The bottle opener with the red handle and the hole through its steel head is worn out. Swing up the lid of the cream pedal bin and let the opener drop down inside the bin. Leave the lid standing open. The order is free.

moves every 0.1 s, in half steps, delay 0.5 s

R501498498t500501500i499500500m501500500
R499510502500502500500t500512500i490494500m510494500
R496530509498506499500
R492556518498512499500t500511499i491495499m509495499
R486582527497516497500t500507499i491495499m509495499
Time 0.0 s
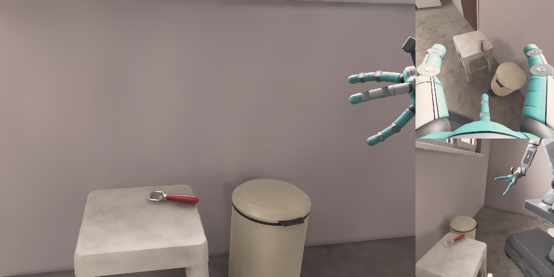C521 R583550433416544531549539578142t500418647i571541647m429541647e635448389

R483602534495520496500t500506500i490495500m510495500
R481616538495522496500t500505500i490494500m510494500
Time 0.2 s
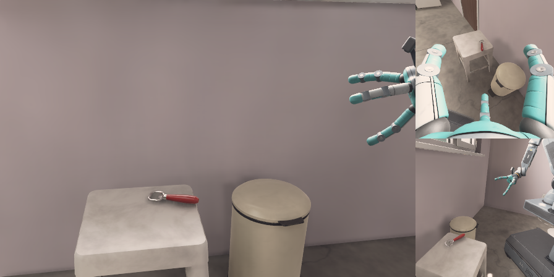C521 R583550433416544531549539578142t500419647i570541647m430541647e635448389

R480622539495526496500t500506500i489494500m511494500
R479626541495526496500t500507500i490494500m510494500
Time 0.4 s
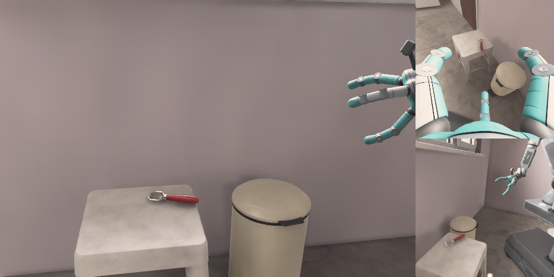C521 R582554434417544533551539576124t500430647i561535647m439535647e634451393

R479628541495526496500t500508500i490494500m510494500
R479630541494526495500t500508500i496497500m504497500
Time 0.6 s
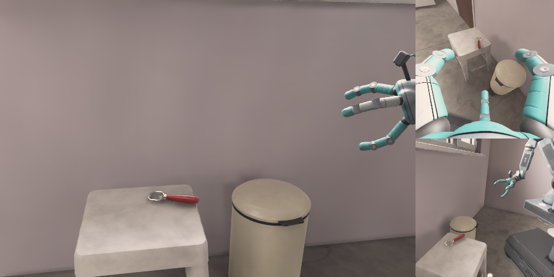C521 R581562437419545537555540574113t500434646i555532646m445532646e632456400

R479630541494526495500t500508500i496497500m504497500
R479628541494528495500t500509500i497498500m503498500
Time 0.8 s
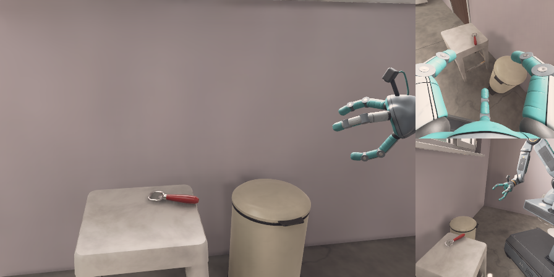C521 R579571440421546541560540569101t500438647i549529647m451529647e629464408

R479628541495526496500t500509500
R477626542495526496500t500503500i493496499m507496499
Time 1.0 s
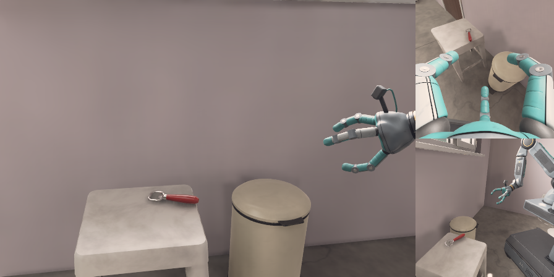C521 R577581444425548546565541564089t500442647i543525647m457525647e625473416

R479624543495524498500t500511498i482490496m518490496
R478622545495524498500t500505499i494497499m506497499
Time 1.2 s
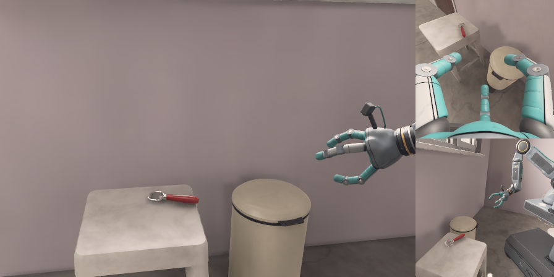C521 R576592448429550550570541559082t500447646i541524647m459524647e620482422

R478620545495522498500t500501500i505503501m495503501
R477618547496520498500i510506502m490506502
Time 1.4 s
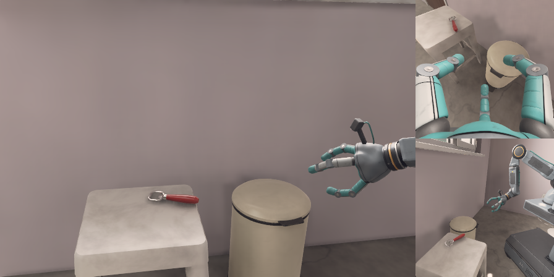C521 R574602451433551554574541553076t500453647i539522647m461522647e615492426

R479612547496518498500t500497501
R479604547496516498500
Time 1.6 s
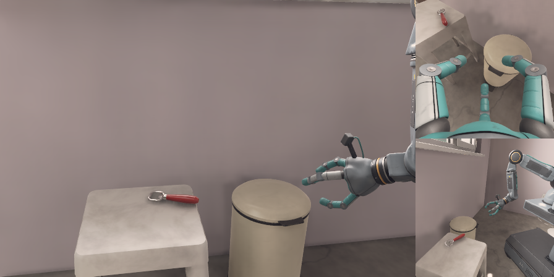C521 R572612455437552557578541548065t500456646i533519646m467519646e610501429

R483588543496514498500
R484570535498510499500
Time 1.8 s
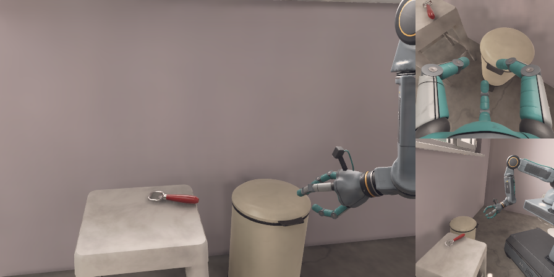C521 R571622459441554560581542542058t500460646i531518645m469518645e605510430

R489548524
hold
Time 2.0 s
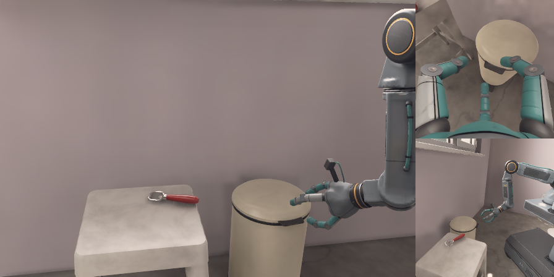C521 R569631463444554562583542538069t500457646i537521646m463521646e602519431

hold
hold
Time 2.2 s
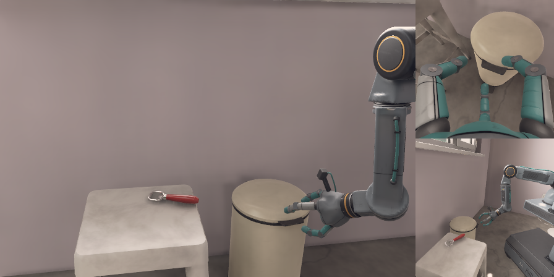C521 R567639466447555564584542534071t500457646i537522646m463522646e599526431

hold
hold
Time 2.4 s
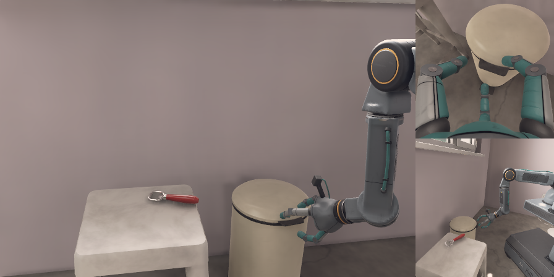C521 R566644469448556565585542532071t500457647i538522646m462522646e598530430

hold
hold
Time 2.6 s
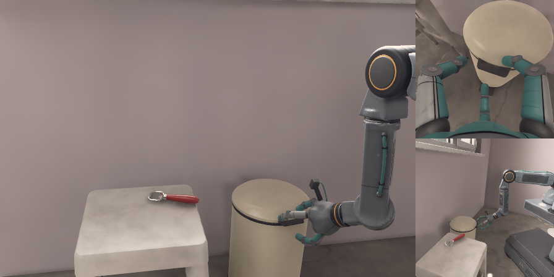C521 R566645469448556565585542532071t500456647i538522646m462522646e598532430

R503496499
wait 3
R496496518
R491496535
R488492552
R488486552
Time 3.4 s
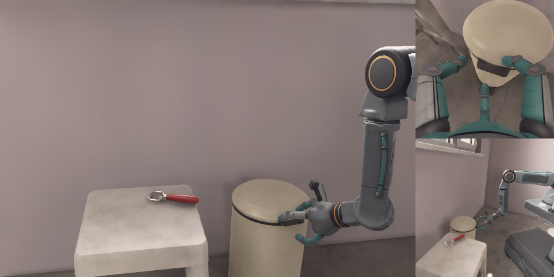C521 R566645469449556565585542532071t500456647i538522646m462522646e598532430

R490470542500502500500
R495450526
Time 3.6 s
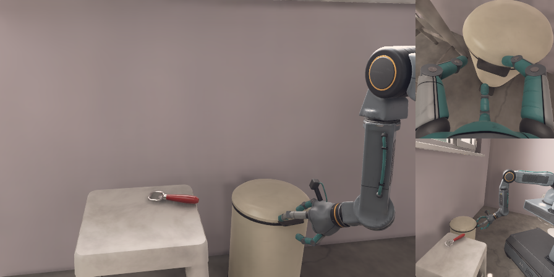C521 R566645470449556565585542532071t500456647i538522646m462522646e598531430

R496424518500504500500
R496400518502504501500
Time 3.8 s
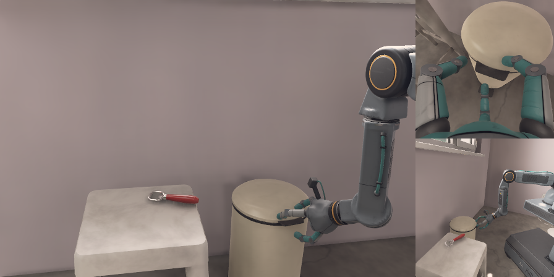C521 R565645473448556565585542532071t500456647i538522646m462522646e598531430

R494380524504506502500m502499500
R491368529504506502500m503499500
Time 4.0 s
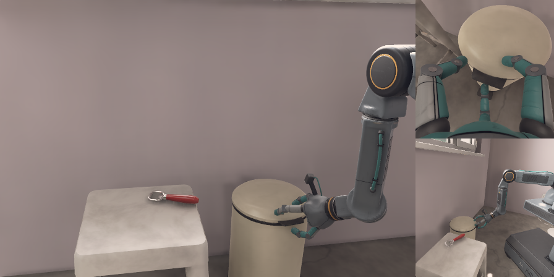C521 R564643477449556565585542532071t500456647i538522646m462522646e599530431

R489362539503506503500
R484362550503506503500m504498500
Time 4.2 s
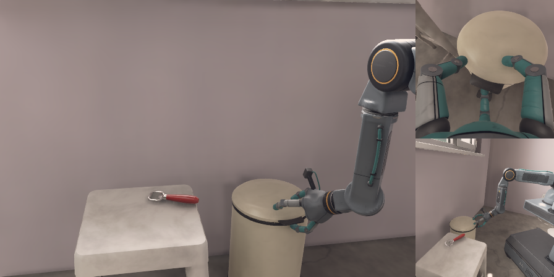C521 R564639479449556566585542531072t500456647i538522646m460523647e599526430

R481366562503508503500m505498500
R477372571504508502500
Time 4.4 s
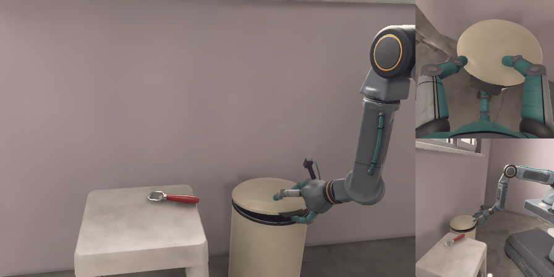C521 R564630481450555567586542530073t500456647i538522646m460523647e598518429

R474380583504508502500
R472388593504508502500m504498499
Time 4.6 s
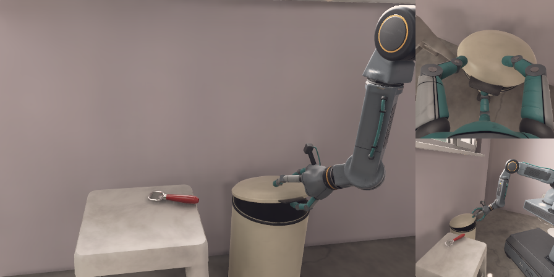C521 R563620483451554568586542529073t500456647i538522646m460523647e599508427

R470398601
R467406608504506502500m504497499
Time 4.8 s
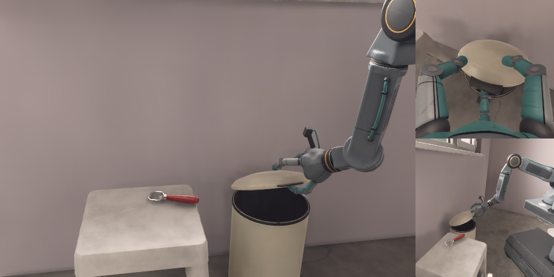C521 R561609488451553569586543528072t500456647i538522646m461523647e599500425

R466418616504508502500
R463428622504508502500
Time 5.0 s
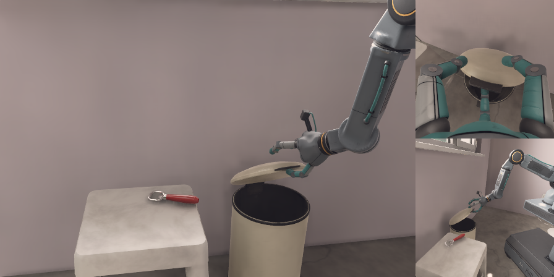C521 R559600494453553571587543526072t500456647i538522646m462523647e599494422

R462442623504508502500m502499500
R464454620504506502500m501500500
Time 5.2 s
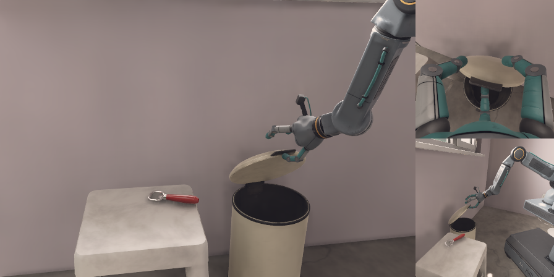C521 R557592502454552572587543525071t500456647i538522646m463522647e600490421

R467468608504506502500
R470478596504506502500m501500500
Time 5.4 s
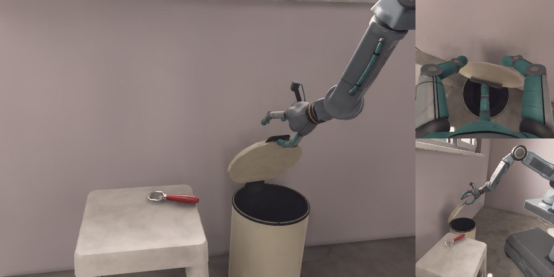C521 R554585511455551573587543524070t500456647i538522646m464521646e600490421

R476486579m499500500
R482492564504504502500
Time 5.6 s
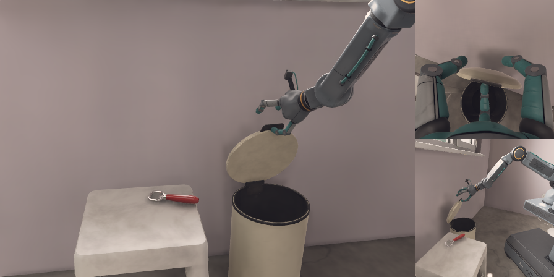C521 R552582518456551574587543522070t500456647i538522646m464521646e599491421

R491494544m498501500
hold
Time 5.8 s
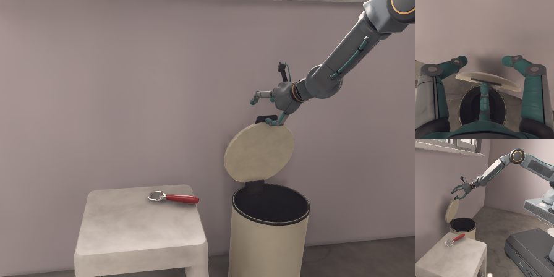C521 R548578530457550575588543521070t500456647i538522646m464521646e598499424

hold
hold
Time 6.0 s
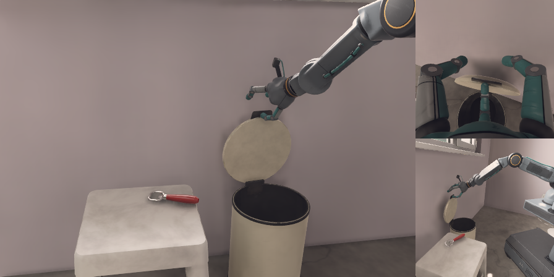C521 R546577536458550576588543520070t500456647i538522646m464521646e597505426

hold
hold
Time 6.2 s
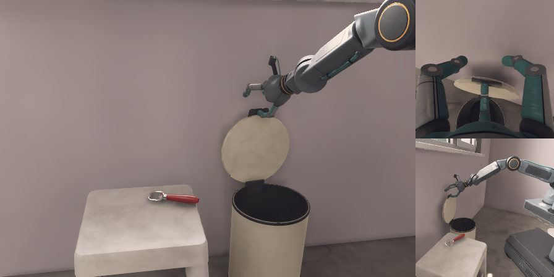C521 R544577541458549577588543520070t500456647i538522646m463521646e597510427

hold
hold
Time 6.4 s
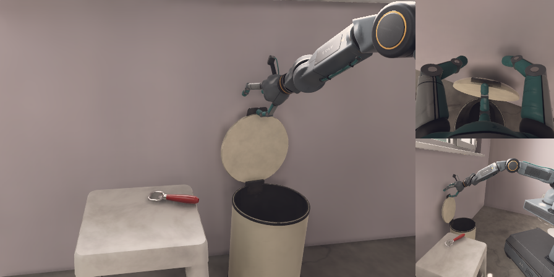C521 R544576542459549577588543520071t500456647i538522646m463522646e596512427

R497496477497500503500
R495494452495498506500
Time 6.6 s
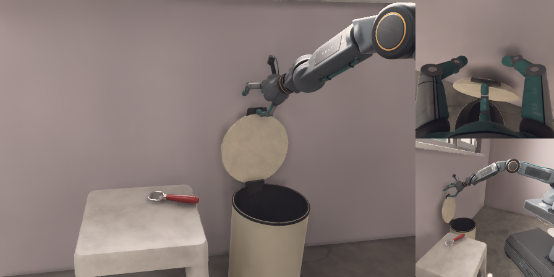C521 R544576542459548577588544520071t500456647i538522646m463522646e597512427

R488492418490496513500
R482496393487494518500t500506500i495497500m505497500
R472508378481492522500t500512500i490494500m510494500
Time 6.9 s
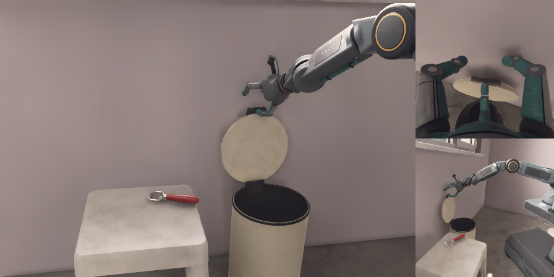C521 R544576542459548577588544520071t500456647i538522646m463522646e596512428

R462522369478490525500t500512500i490494500m510494500
R451536369473488527500t500502500i497498500m503498500
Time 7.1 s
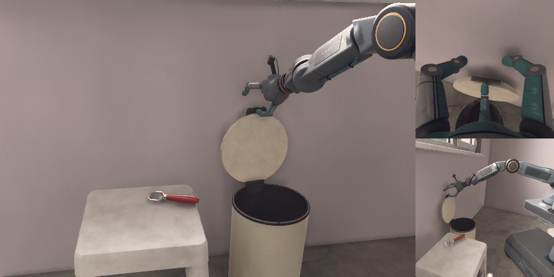C521 R544577541458549577588544519071t500456647i538522646m463522646e596509427

R446546371470486528500t500511497i486492496m514492496
R441552373468486527500t500503499i496498499m503498499
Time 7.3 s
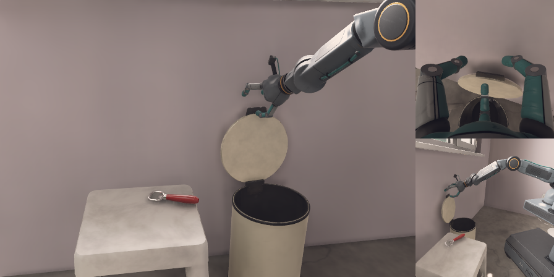C521 R543576535456549575586548519071t500457647i538522646m463522646e596502425

R440554375466486527500t500514496i485491494m515492495
R439554376464486526500t500497502i502501502m497502502
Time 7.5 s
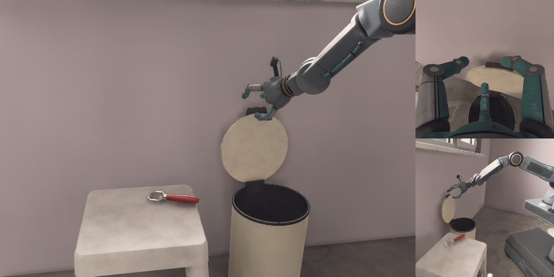C521 R541577525451550572582554519057t500464647i532518647m468518646e596496422

R438556378463486523500t500505499i493496498m507496498
R438556378462488520500t500494502i507504503m493504503
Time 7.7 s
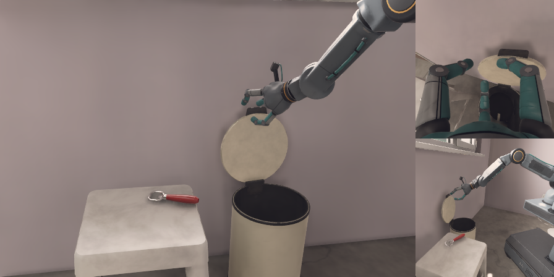C521 R537580515445551567577561517051t500467647i529517646m471517646e594493420

R438556380461488518500
R434558383462488516500
